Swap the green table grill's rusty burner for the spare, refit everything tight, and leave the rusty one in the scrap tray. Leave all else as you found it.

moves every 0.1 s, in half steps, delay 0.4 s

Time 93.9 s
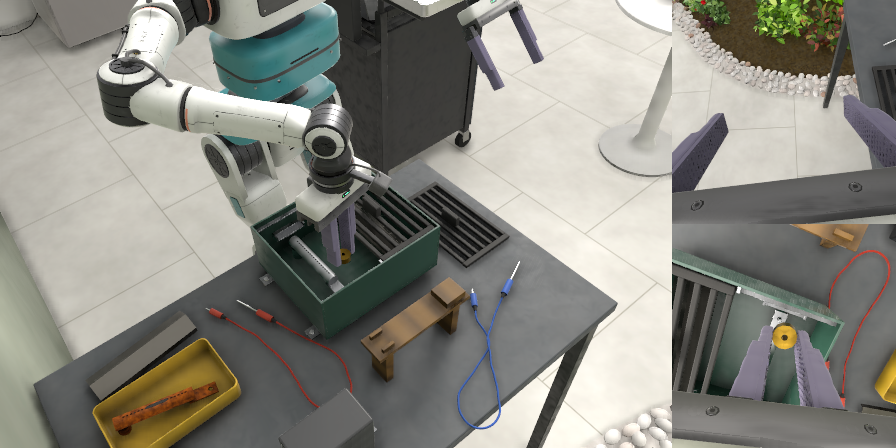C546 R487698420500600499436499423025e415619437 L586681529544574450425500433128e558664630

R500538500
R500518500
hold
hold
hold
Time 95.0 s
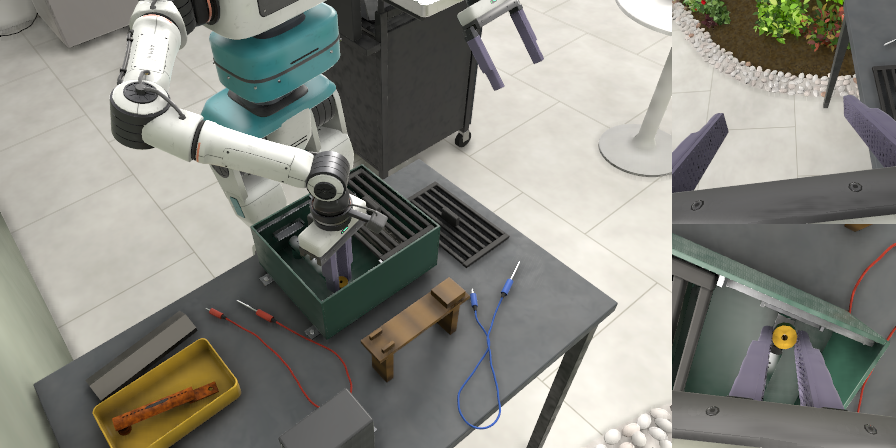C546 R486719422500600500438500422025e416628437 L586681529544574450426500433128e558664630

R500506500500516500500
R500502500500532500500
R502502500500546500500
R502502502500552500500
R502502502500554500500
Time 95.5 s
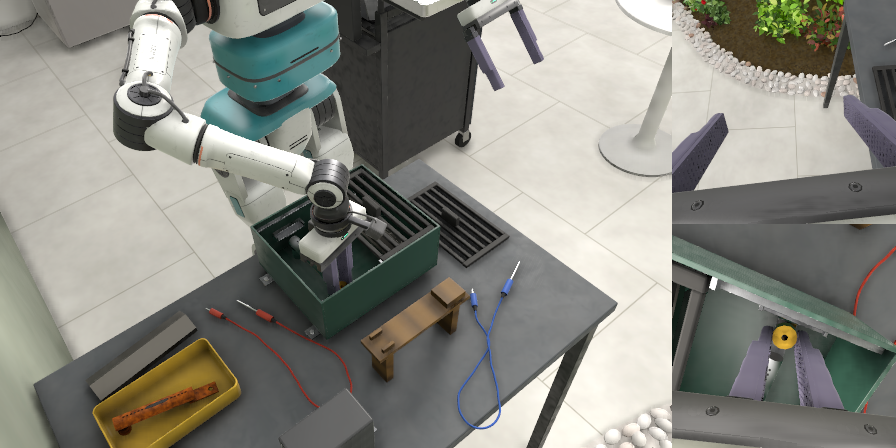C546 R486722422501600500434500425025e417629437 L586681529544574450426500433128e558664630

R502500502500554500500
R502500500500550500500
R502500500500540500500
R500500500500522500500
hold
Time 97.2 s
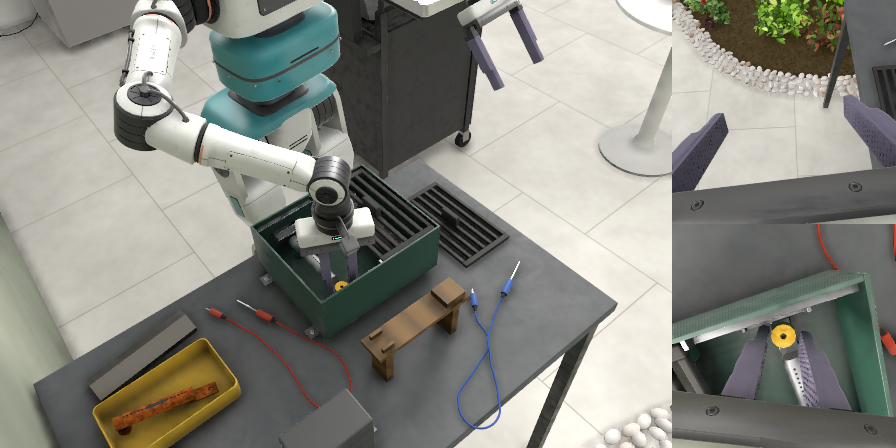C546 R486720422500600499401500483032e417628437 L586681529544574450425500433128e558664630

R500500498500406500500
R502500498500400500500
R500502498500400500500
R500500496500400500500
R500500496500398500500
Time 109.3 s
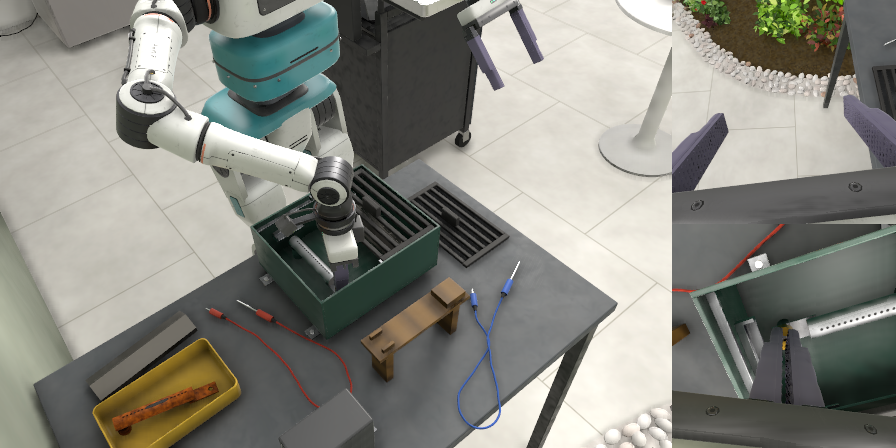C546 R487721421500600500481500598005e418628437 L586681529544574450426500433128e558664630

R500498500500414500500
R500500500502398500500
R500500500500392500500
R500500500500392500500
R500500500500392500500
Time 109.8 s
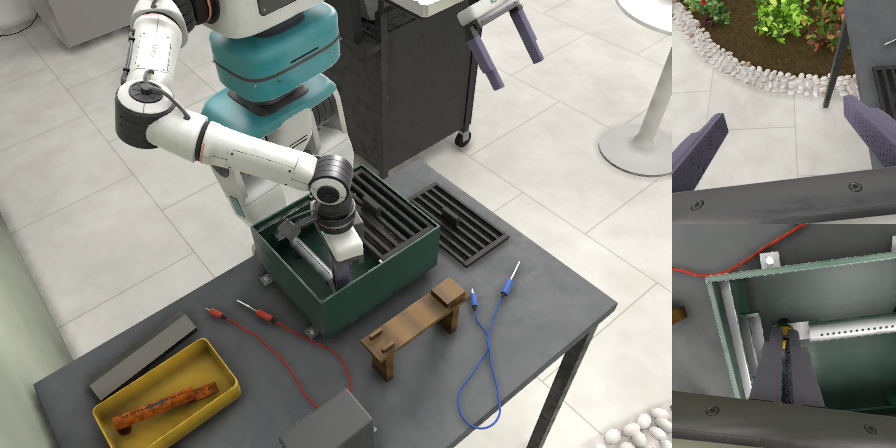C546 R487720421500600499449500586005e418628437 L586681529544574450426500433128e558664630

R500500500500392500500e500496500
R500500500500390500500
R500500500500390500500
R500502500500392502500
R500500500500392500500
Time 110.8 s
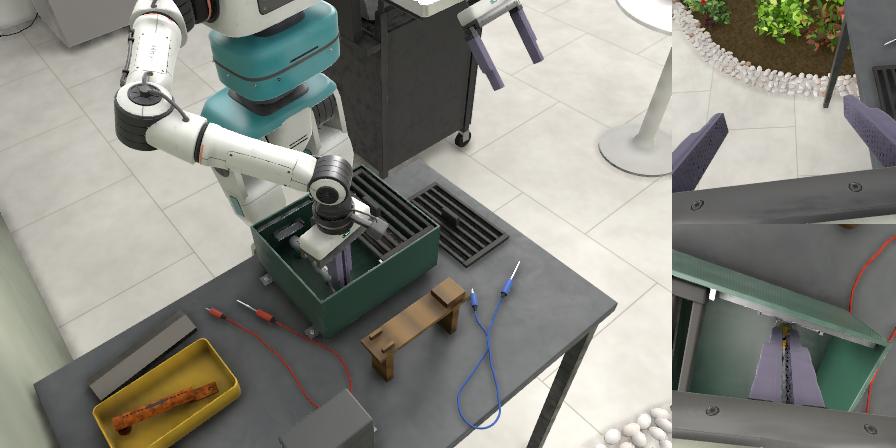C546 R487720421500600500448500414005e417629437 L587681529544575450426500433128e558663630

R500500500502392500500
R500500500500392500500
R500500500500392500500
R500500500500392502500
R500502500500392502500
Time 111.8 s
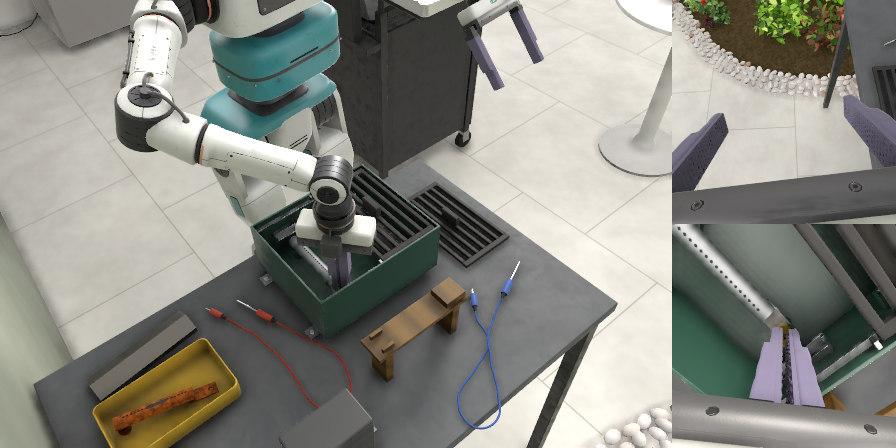C546 R487720421500600500600500508005e418629437 L586681528544575450425500433128e558664630

R500504500500422502500
R502506500500454500500
R502508500500492500500
R500506500500532500500
R500506500500564500500e504494500
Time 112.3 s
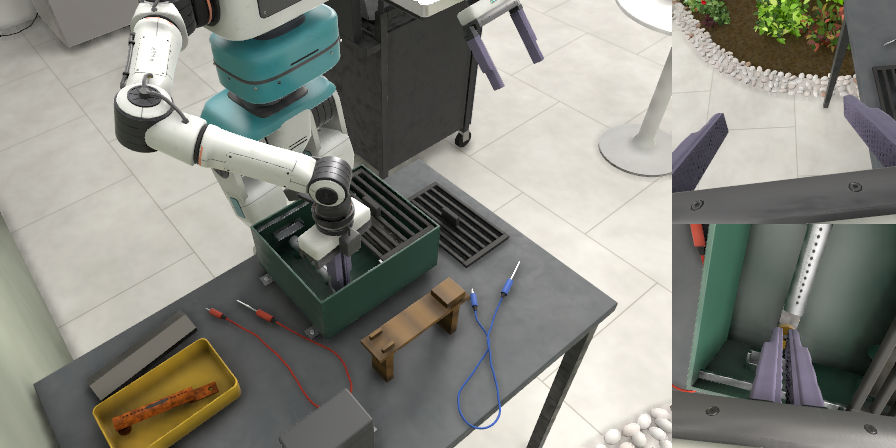C546 R486720421500600500559500581005e417630437 L586681529544574450426500433128e559665629

R500506500500588500500
R500506500500604500500
R500506500500610500500
R500506500500612500500
R500506500498612500500
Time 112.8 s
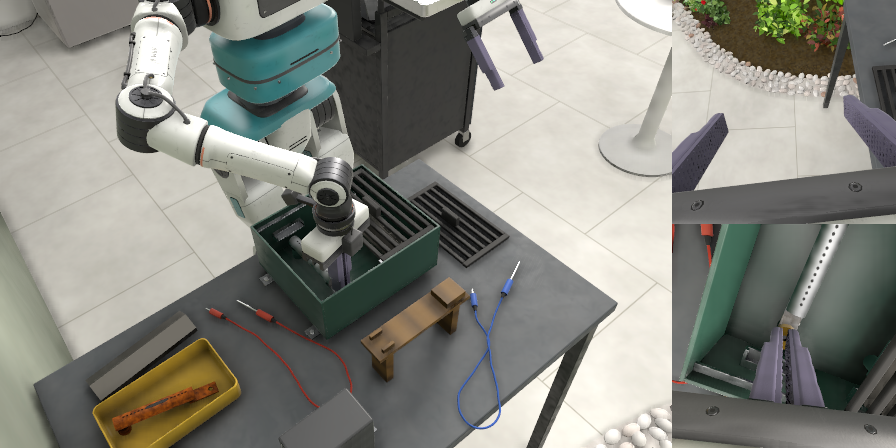C546 R487721421500600500574500567005e418629437 L586681529544574450425500433128e558664630

R500506498498610500500
R500506498500610498500e498496500
R500506498500612498500
R500506498500612500500
R500506500500610500500
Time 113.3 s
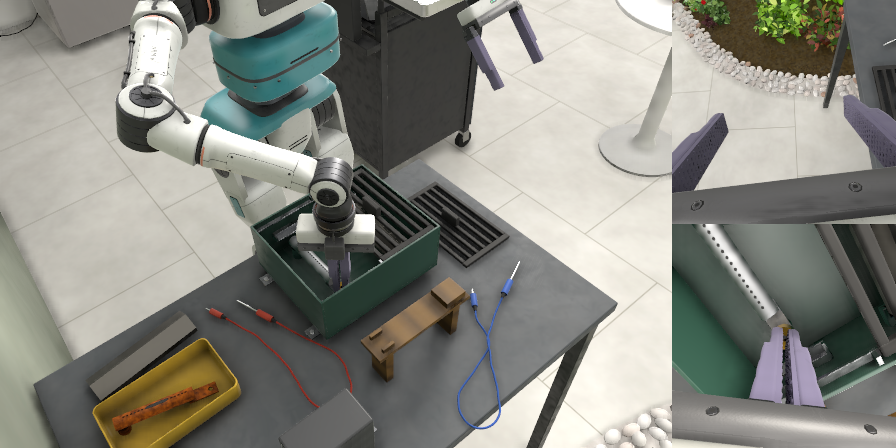C546 R487721421500600500596500471005e418630437 L586681529544574450425500433128e558664630

R500506500500610500500
R500506500500610500500
R500506500500610500500e500498500
R500506500500610500500
R500506498500610500500
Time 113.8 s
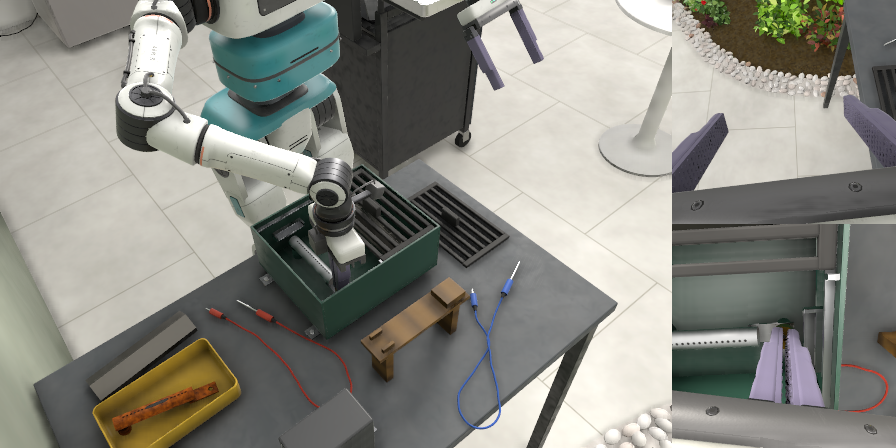C546 R487721421500600500523500403005e418630437 L586681529544574450426500433128e558664630

R500508498498612500500
R498508500500612500500
R498508500500610500500e500498500
R498508500500610500500e500496500
R498508500500610500500e500500500
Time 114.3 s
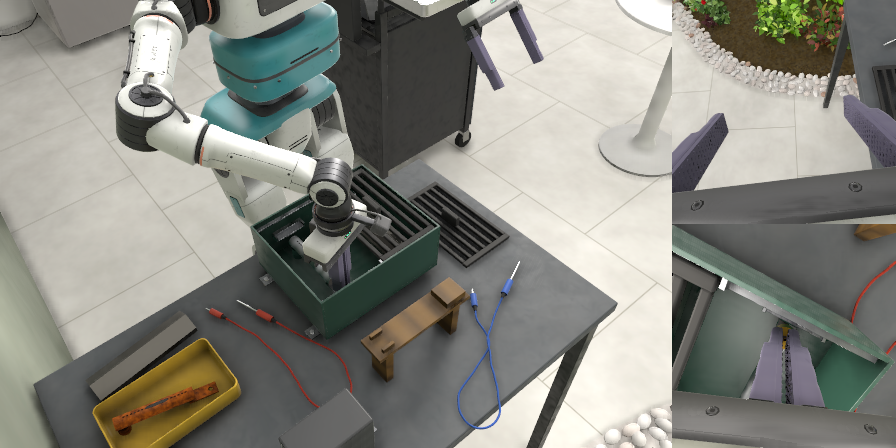C546 R487721421500600500428500431005e418629437 L586681529544574450426500433128e558664630

R500508500500612500500e504498500
R500508500500612500500e502502500
R500508500500610500500e502502500
R500508500500608500500e502502500
R500508500498596500500
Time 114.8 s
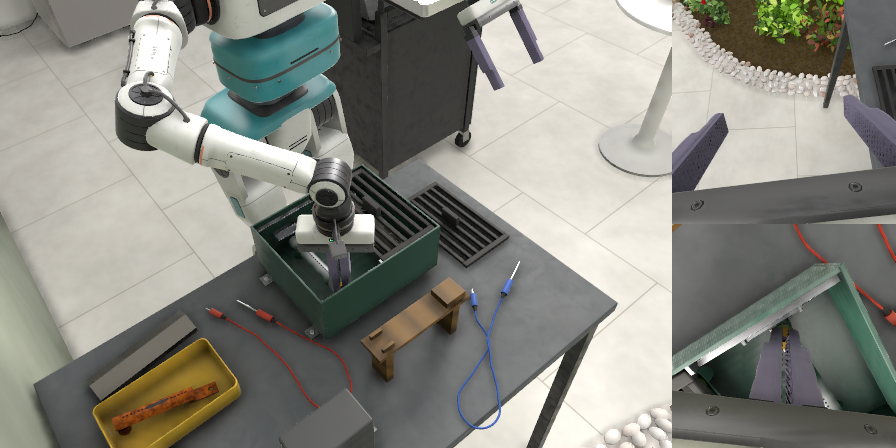C546 R487721421500600500404500527005e418628437 L586681529544574450425500433128e558664630

R500508500498578500500
R500508498500548500500
hold
hold
hold
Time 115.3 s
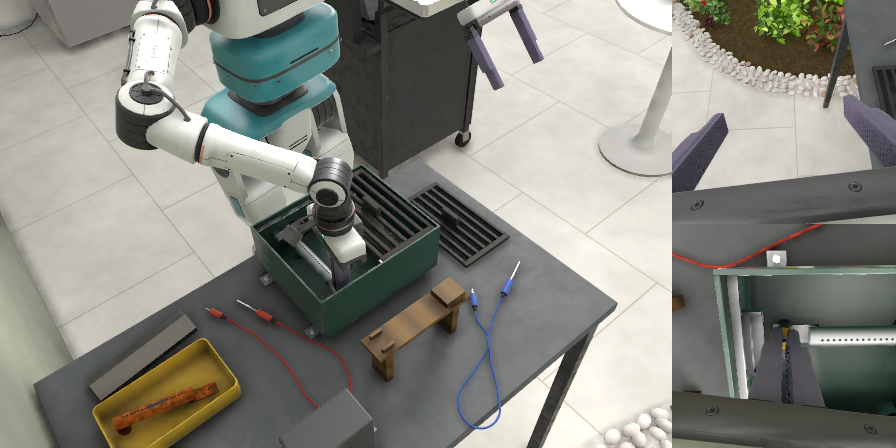C546 R487721421500600500467500594005e418628437 L586681529544574450425500433128e558664630

R500502498
R500496498500496500500
R500494498500468500500
R500496500500436500500
R500498502500414500500
R500500500500400500500
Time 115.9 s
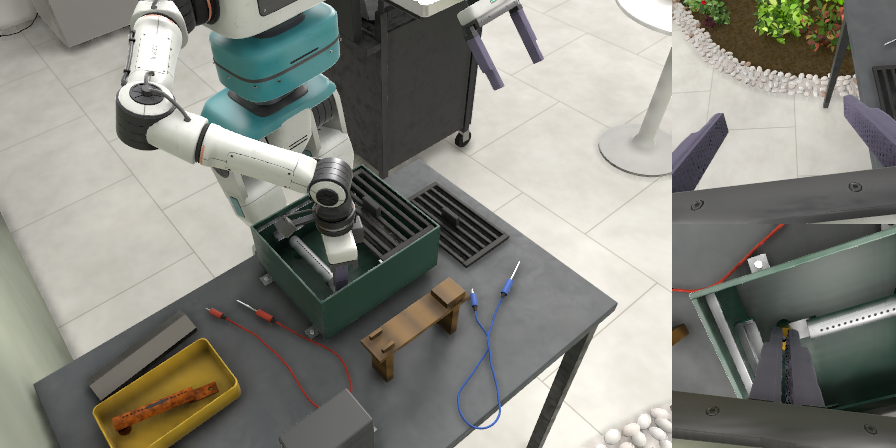C546 R487721421500600500480500598005e418629437 L586681529544574450426500433128e558664630

R500500500500392500500
R500500500500390500500
R500500500500392500500e500494500
R500502500500392500500
R500500500500390500500
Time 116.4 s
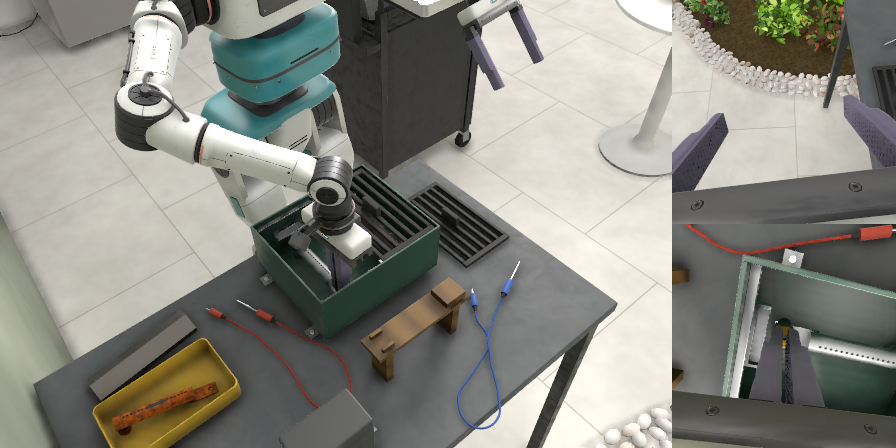C546 R487720421500600500420500560005e417629437 L586681528544574450426500433128e558664630

R500500500500392500500
R500500500500392500500
R500500500500392500500
R500500500500392500500
R500502500500390500500e500496500
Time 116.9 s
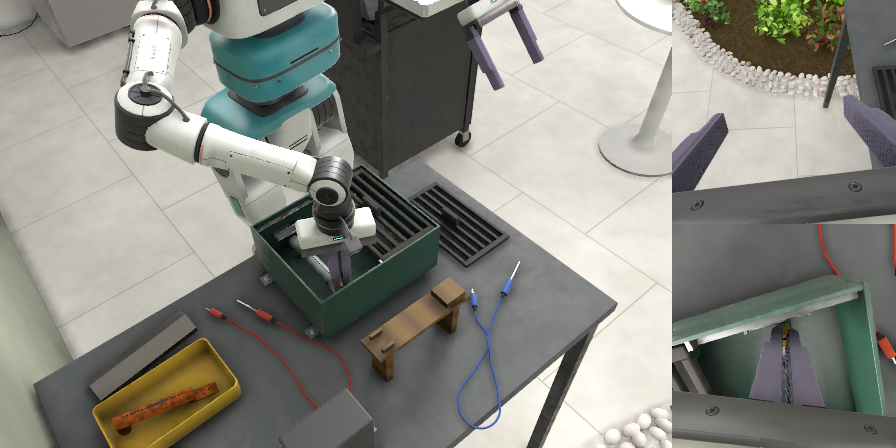C546 R487720421500600500408500460005e417629437 L586681529544574450426500433128e558664630

R500502500500390500500
R500500500500392500500
R500500500500392502500
R500500500500392502500
R500500500502392500500
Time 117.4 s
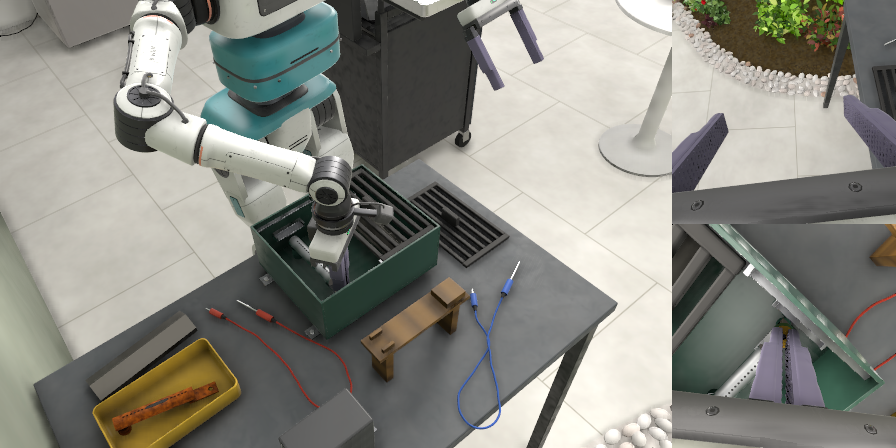C546 R487720421500600500488500401005e417629437 L586681529544574450426500433128e558664630

R500500500502392500500
R500500500500392500500e500494500
R500500500500390500500
R500498500500390500500
R500500500500392502500
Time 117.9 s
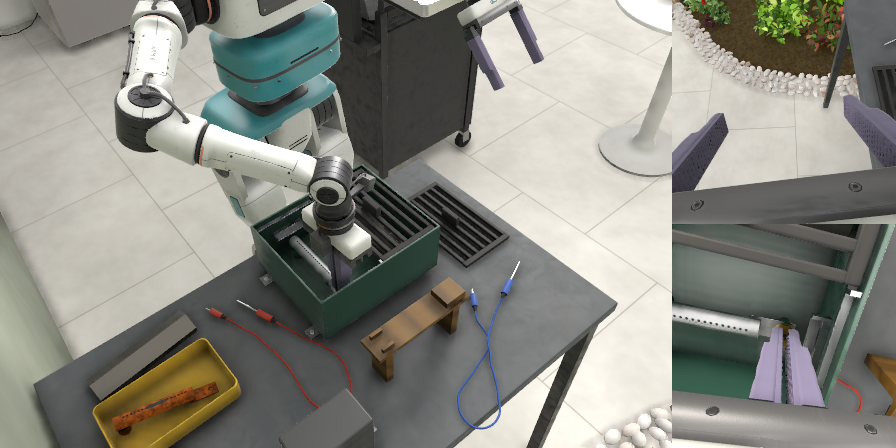C546 R487720421500600500579500439005e417630437 L586681529544574450426500433128e558664630

R500502500500392502500
R500502500500394500500
R500502500500406500500
R500504500500422500500
R500506500500454500500
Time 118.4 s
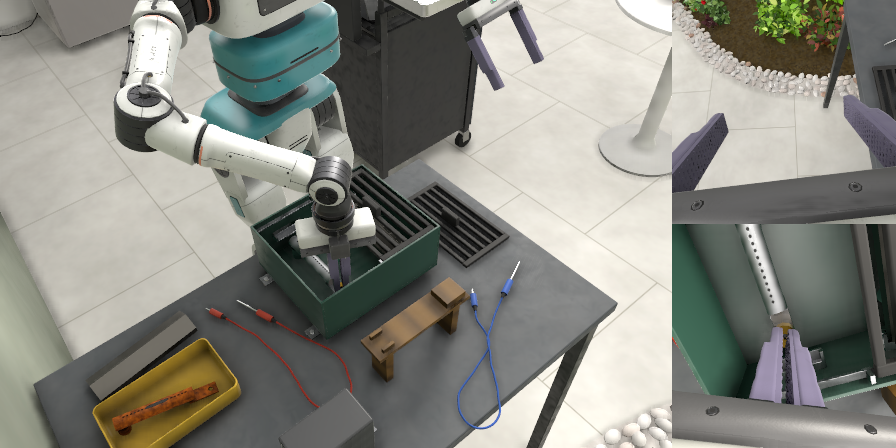C546 R487720421500600500593500538005e418630437 L586681529544574450426500433128e558664630

R500508500500490500500
R500508500500528500500e502496500
R500508500500560500500
R500508500500584500500
R500508500500598500500
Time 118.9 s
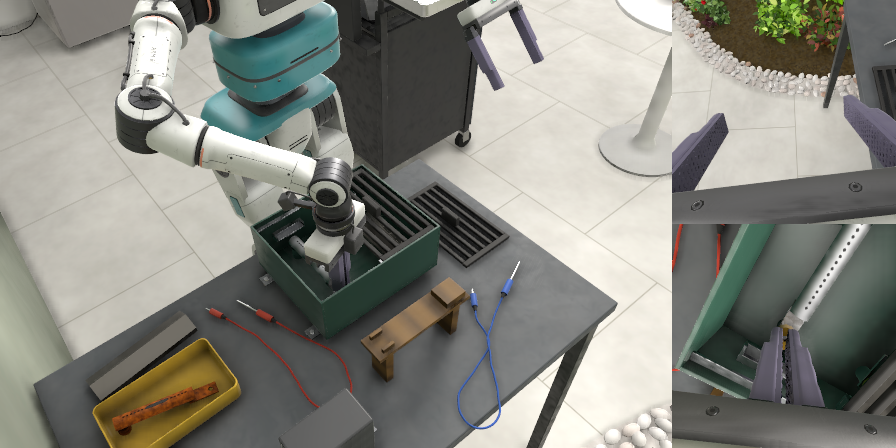C546 R487721421500600500549500587005e417630437 L586681529544574450425500433128e558664630

R500508498500602500500
R500508498500604500500
R500508498500604500500e502496500
R500508498500602500500
R500508498498602500500
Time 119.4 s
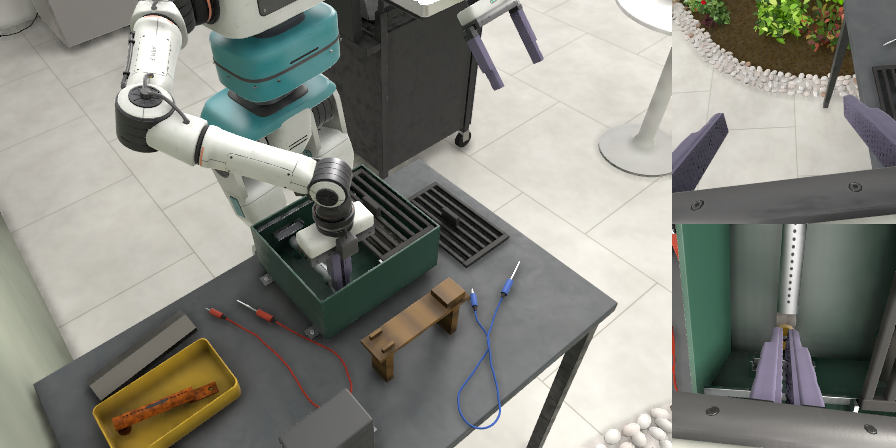C546 R487721421500600500593500538005e417630437 L586681529544574450425500433128e558664630

R500508498498604500500
R500508498500604500500
R498508498500604500500
R498508498500604500500
R498508498500604500500e500498500
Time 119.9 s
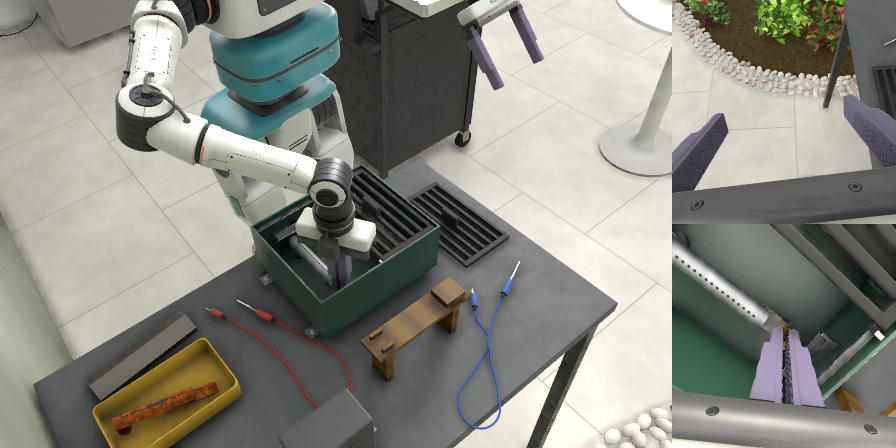C546 R487721421500600500584500445005e418629437 L586681529544574450426500433128e558664630

R498508498500604500500e500496500
R498508498500604500500
R498508498500604500500
R498508498498602500500
R498508498498602500500
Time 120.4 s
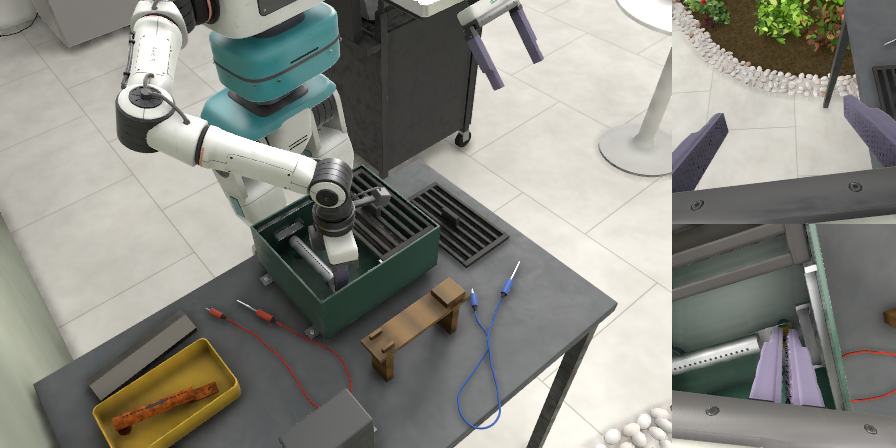C546 R487721421500600501502501400005e418629437 L586681529544574450426500433128e558664630

R498508500500602500500
R498508500500592500500e502496500
R500508500500574500500
R502508500500544500500
hold
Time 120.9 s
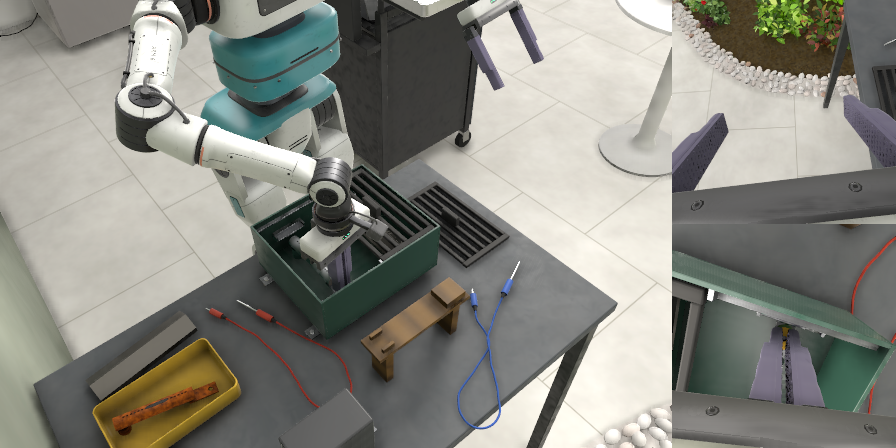C546 R487721421501600500419500441005e417630437 L586681529544574450425500433128e558664630

hold
R500502498
R500496498
R500494500500498500500
R500496502500492500500
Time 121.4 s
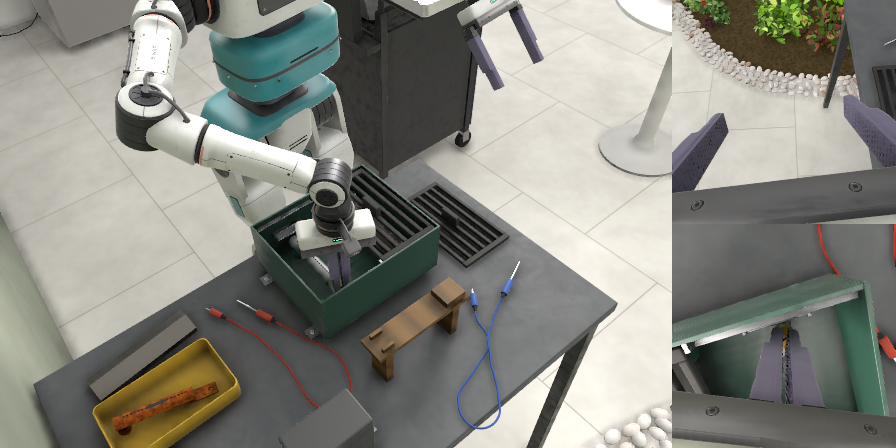C546 R487721421500600500402500481005e418629437 L586681529544574450426500433128e558664630

R500498502500488500500
R500500502500486500500
R498500502500484500500
R498500504500484500500
R498500504500486500500
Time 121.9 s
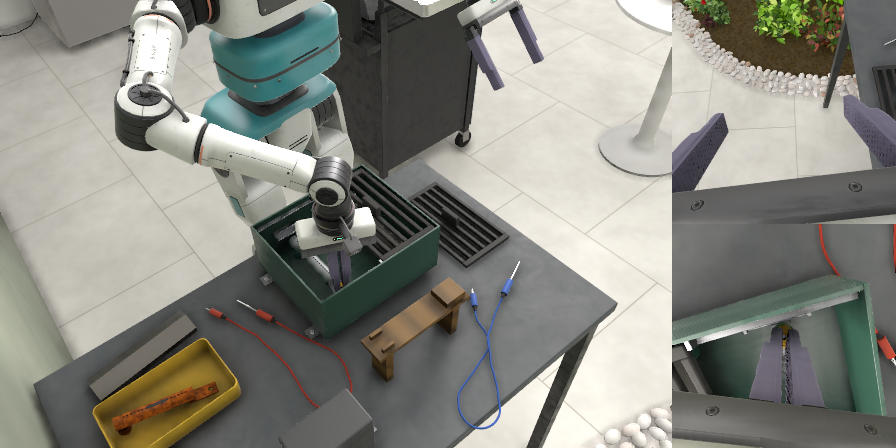C546 R487720421500600500403500477005e417629437 L586681529544574450426500433128e558664630

R500500502500490500527
R500500502500494500500
hold
hold
hold
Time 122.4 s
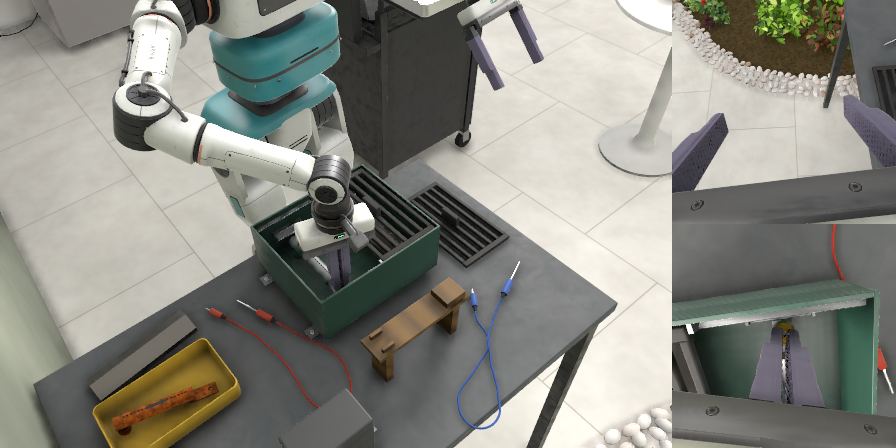C546 R486720422500600500407500464005e417629437 L586681529544574450425500433128e558664630

hold
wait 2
R500502498500496500500
R500502498500490500500
R500502500500482500500
R500502500500474500500
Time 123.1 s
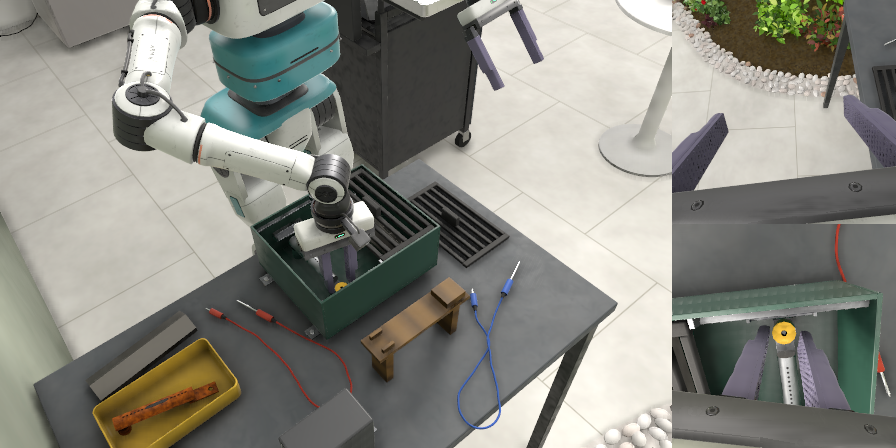C546 R486720422500600500407500462032e417629437 L586681529544574450426500433128e558664630

R498504500500470500500
R498506500500468500500
R498506500500470500500
R500506498500476500500
R500508498500486500500
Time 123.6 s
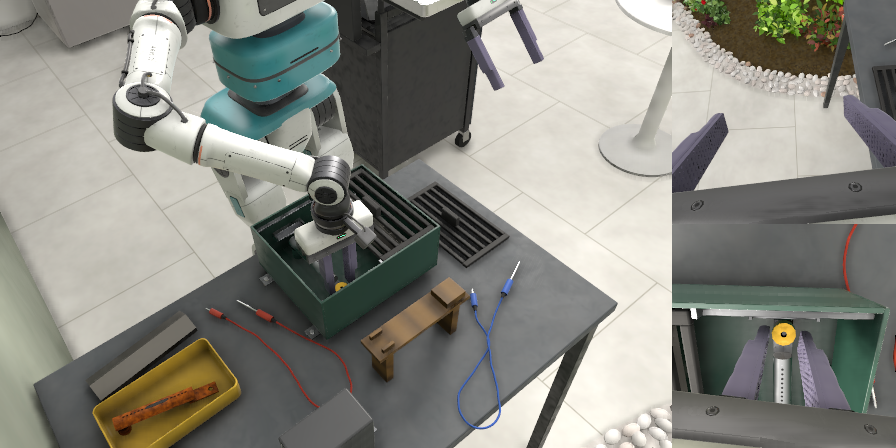C546 R486721422500600500416500445032e417629437 L586681529544574450426500433128e558664630

R500510500500494500500
R500508500
hold
hold
R500500500500500500468
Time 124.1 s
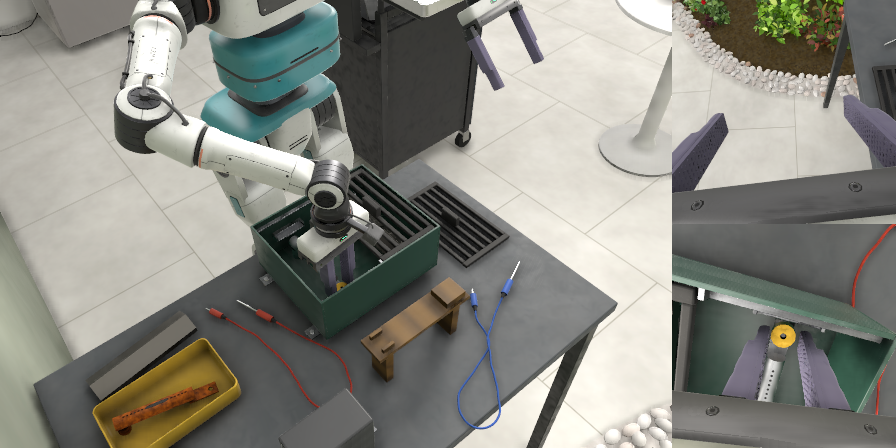C546 R486723422500600500428500430032e417630437 L586681529544574450426500433128e558664630

hold
hold
hold
R498500498500502500500
R498500500500514500500
R500500500500530500500
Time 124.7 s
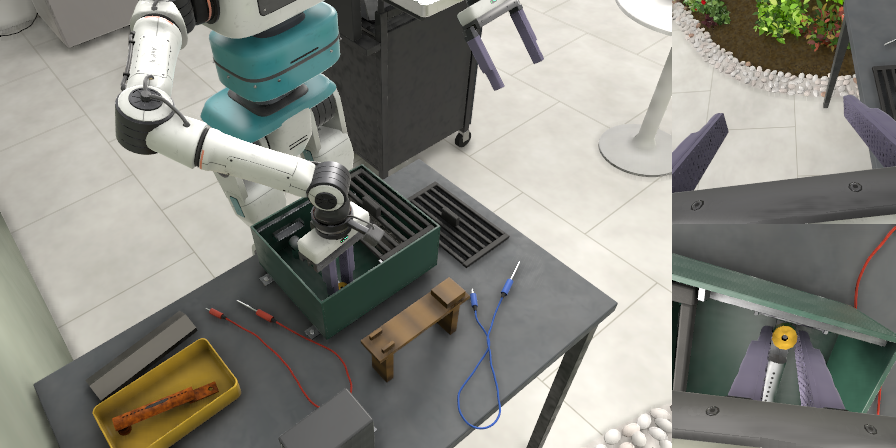C546 R486723422500600500428500430025e417630437 L587681529544574450426500433128e558664630

R500500500500542500500
R500500500498546500500
R500500498498542500500
R500500498500534500500
R500500498500520502500
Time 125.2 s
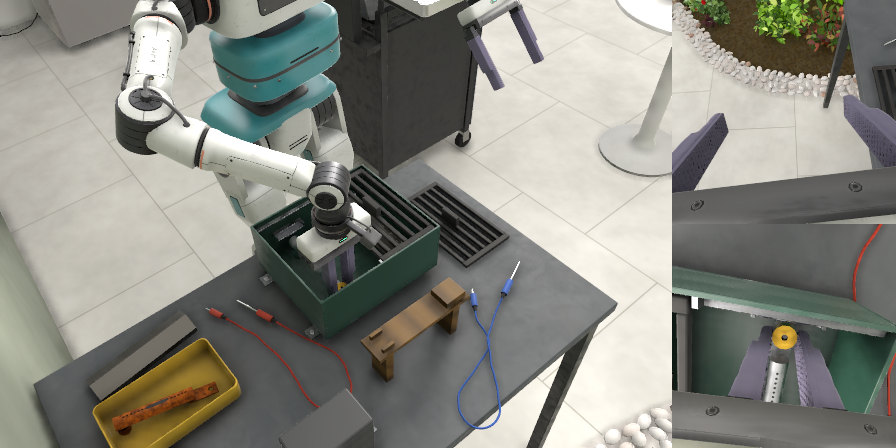C546 R486723422500600500417501445025e417631437 L586681529544574450426500433128e558664630

hold
R498500500500502500500
hold
hold
R498500500500500500510
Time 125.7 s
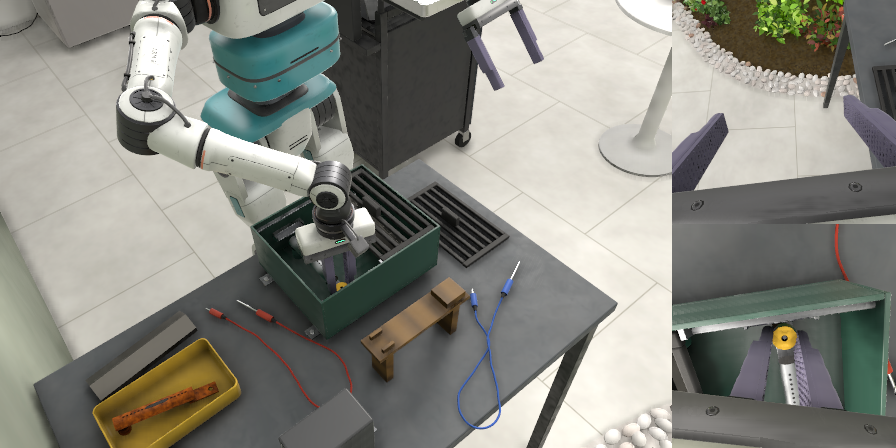C546 R486723422500600500406500467024e417631437 L586681529544574450426500433128e558664630

R498500500500500500509
hold
hold
hold
hold
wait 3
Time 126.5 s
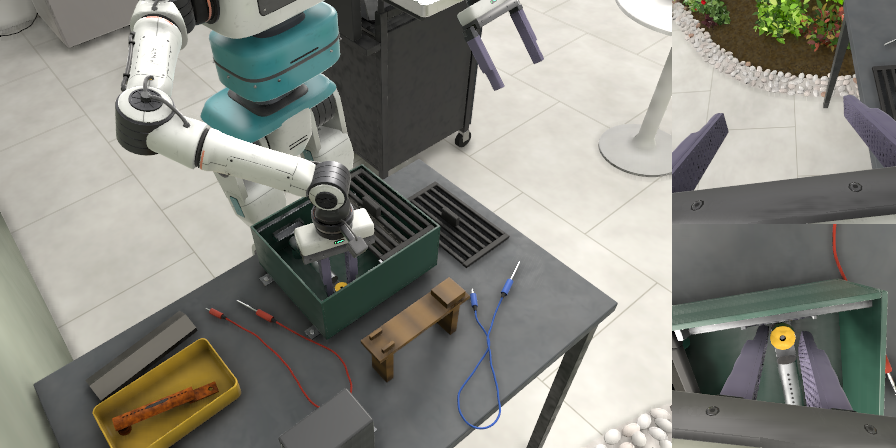C546 R486723422500600500406500467033e417631437 L586681528544574450425500433128e558664630

R500500500500488500500
R500500500500476500500
R500500500500466500500e500494500
R498500500500462500500
R500500500500464500500
R498500498500472500500
R498500498500484500500
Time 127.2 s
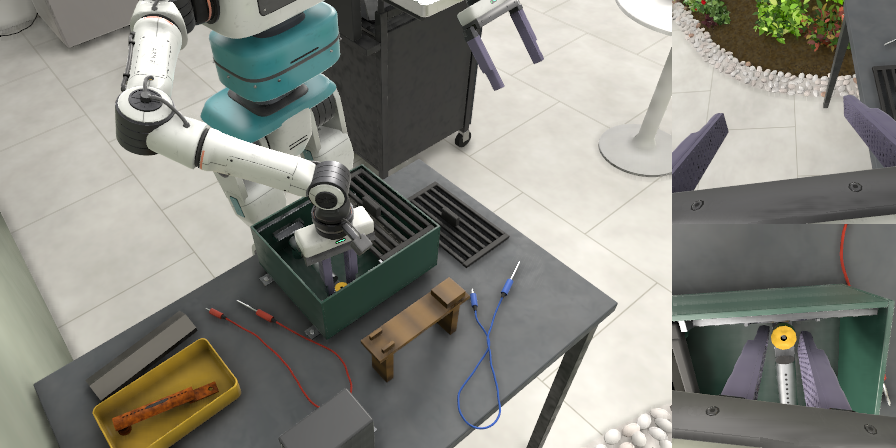C546 R486723422500600500412500452033e417630437 L586681529544574450426500433128e558664630

hold
hold
R500500500500500500467
hold
hold
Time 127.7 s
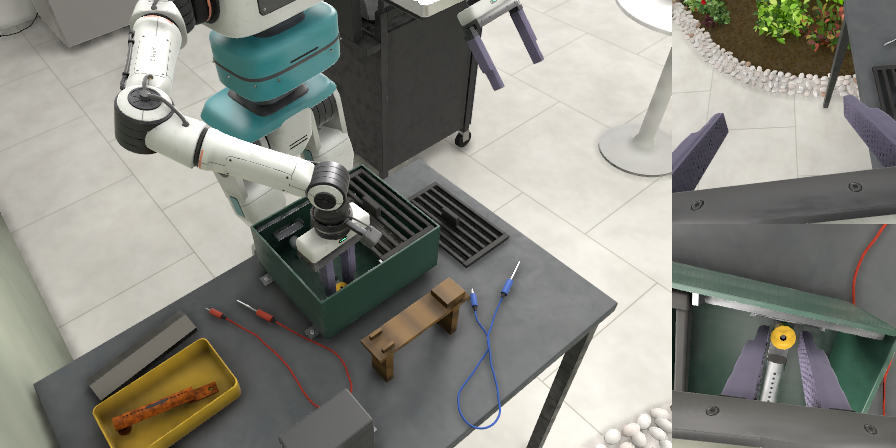C546 R486723422500600500424500434033e417630437 L586681529544575450426500433128e558663630

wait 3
R498500500500502502500
R498500500500506502500
R500500500500512500500
R500500500500520500500
R500500498500524500500
R500500498500524500500
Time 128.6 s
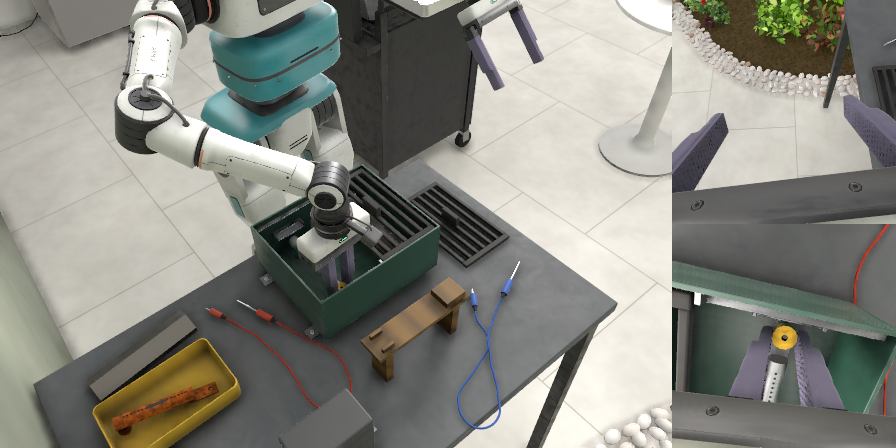C546 R486723422500600500424500435025e417630437 L587681529544575450426500433128e558663630

R500500498498520500500
R500500498498512500500
hold
R498500500500502502500
hold
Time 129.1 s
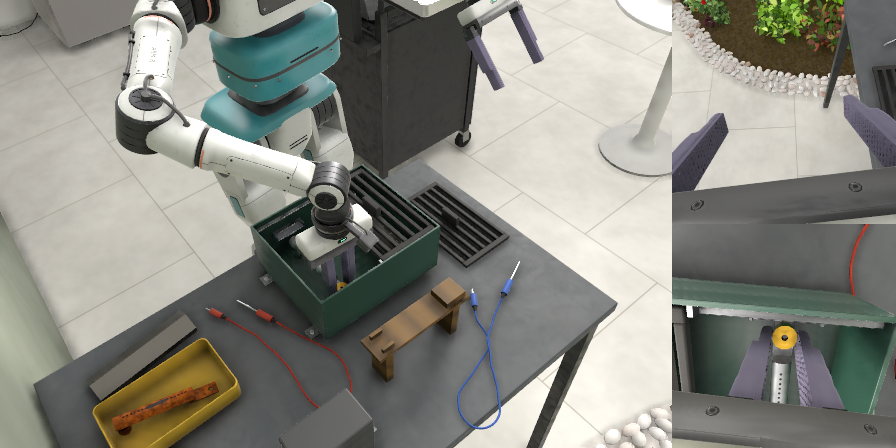C546 R486723422500600500414501449025e417630437 L587681529544574450426500433128e558663630

hold
R498500500500500500510
R498500500500500500507
hold
hold
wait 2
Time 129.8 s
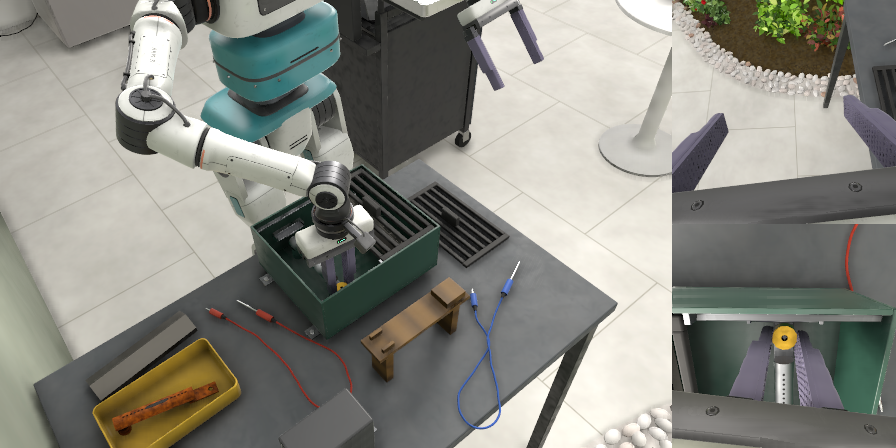C546 R486723422501600500412500452025e417631437 L587681529544575450426500433128e558663630

R502500500
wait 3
R500486500
R500470500
R500444500
R498420500500500500540
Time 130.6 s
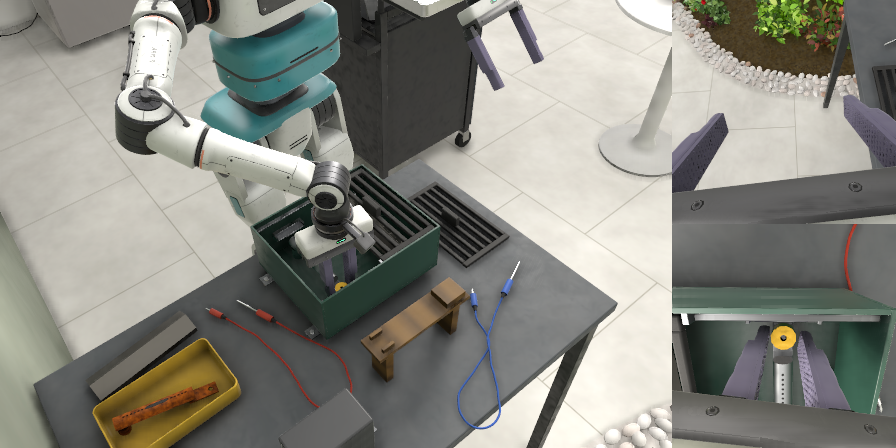C546 R486723422500600500412500452032e417631437 L586681529544574450426500433128e558663630

R496408500500502502540
R490410497498504502540e482458501
R466430492494512502540e464464502
R443454485490522501540e448476503
R427486478486528503523e436488506
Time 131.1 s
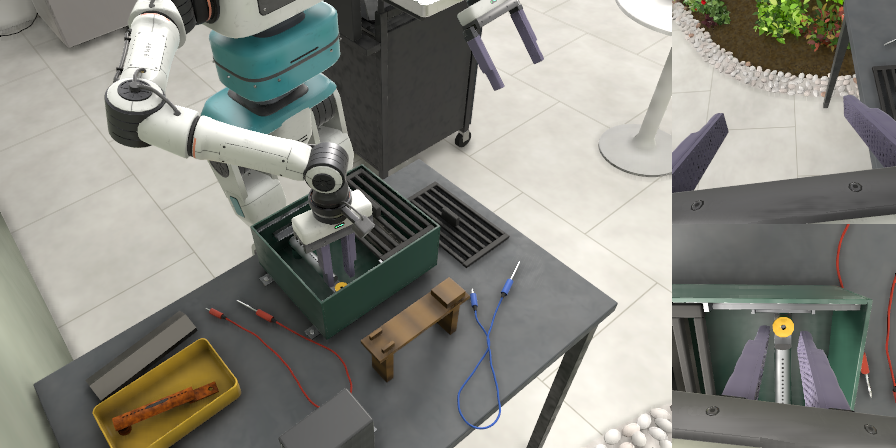C546 R486709422501600500412500452032e414623437 L586681528544574450425500433128e558663630

R419512475486530503500
R415522475484532503500
R415522477484532503500
R415524477484532503500
R415524477484532503500
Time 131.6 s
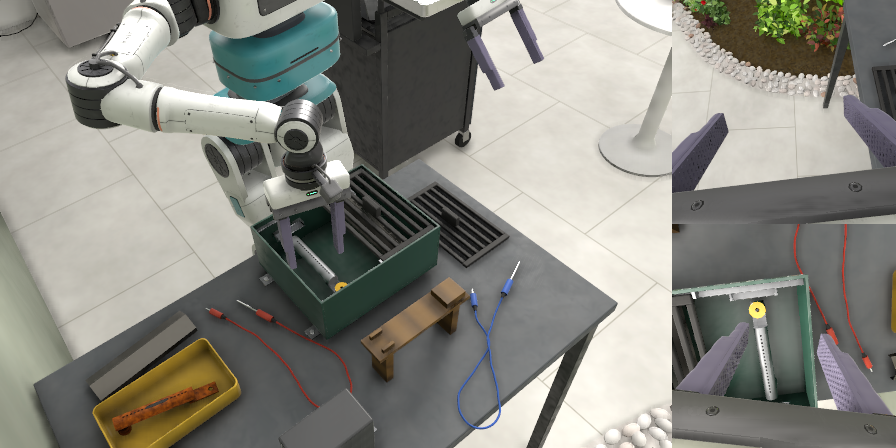C546 R472696418498600490405495469076e399618438 L586681529544574450425500433128e558664630

R415528477484532503500
R415532477484532503500
R413534477484532503500
R413534477484532503500
R415532477484532503500
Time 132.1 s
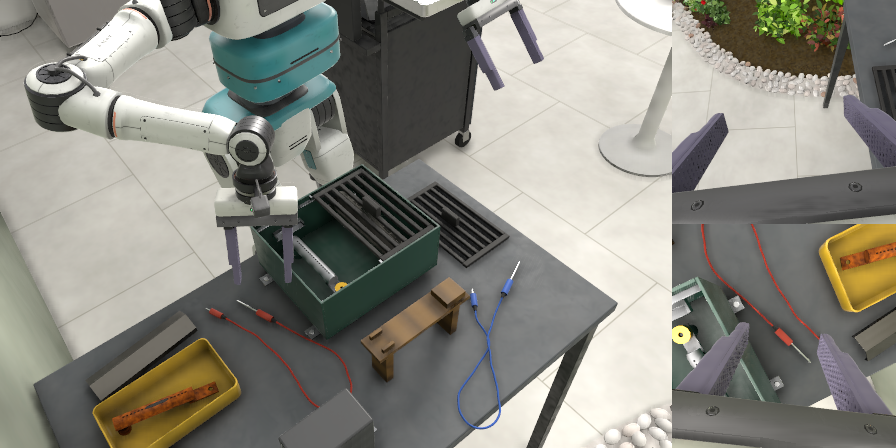C546 R449703411491597476400491501076e382622443 L586681528544574450425500433128e558664630

R415532479482534503500
R413534479482532503500
R413532479484532503500
R413532479484532503500
R415532479484532503500
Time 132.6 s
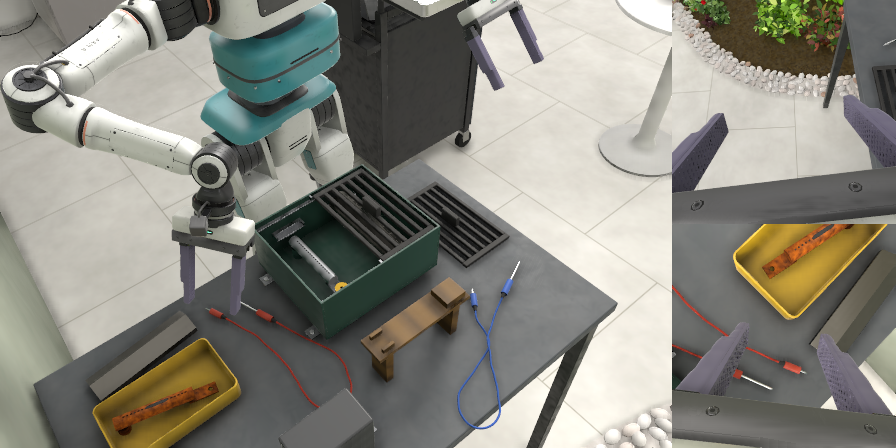C546 R425712405479592466406491533076e370626449 L586681529544574450425500433128e558664630

R421530481484530503500
R429526484486526503500
R449520489490518501500
R468512494494512502500
R484504497
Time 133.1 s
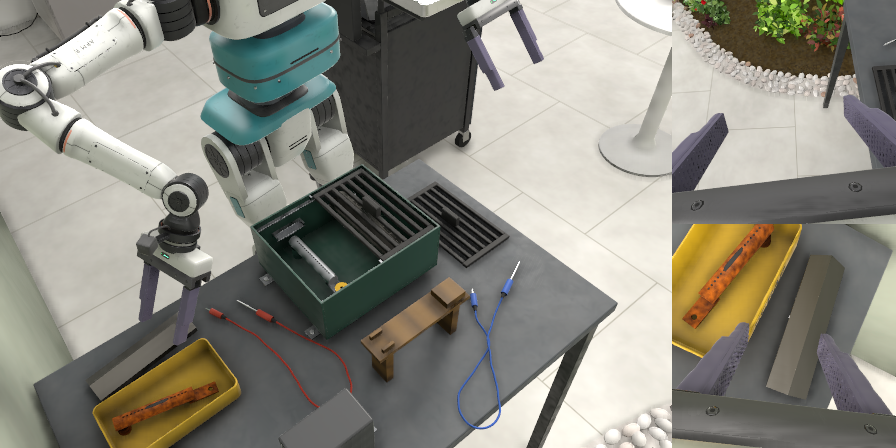C546 R400721399465585461421496562076e364628454 L586681529544574450425500433128e558664630

hold
R500500500500500500500
hold
R502502500
R502510500
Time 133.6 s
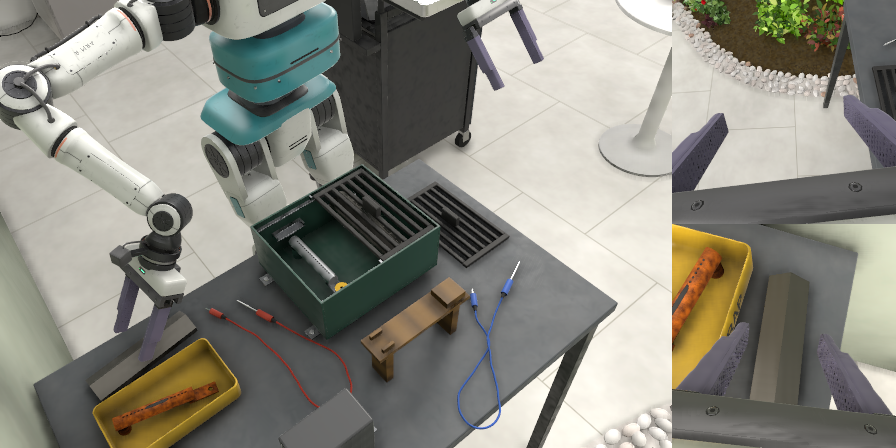C546 R390725397459582460430500571076e363628454 L586681529544575450425500433128e558664630

R500522500
R500536500e517502485
R502542500e525502481
R502534498
R500524500
R500512500
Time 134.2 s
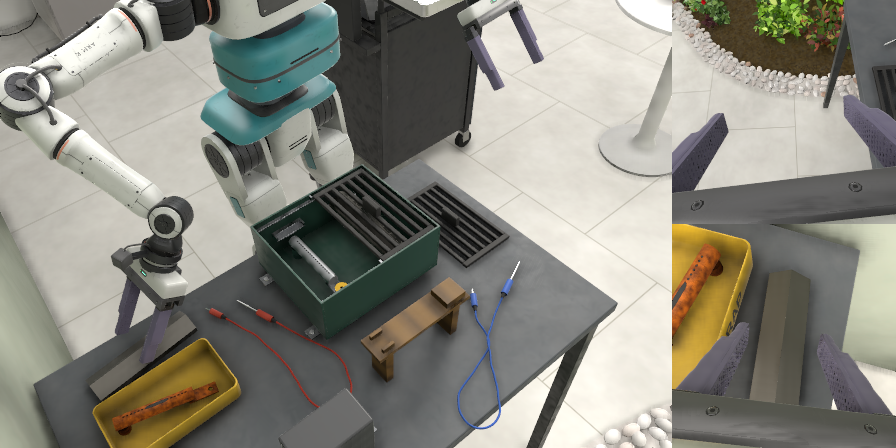C546 R390728397459582460430500571076e366629452 L586681529544574450425500433128e558664630

hold
hold
R500500500500500498460
R500500500500500500460
R500500500500500500460
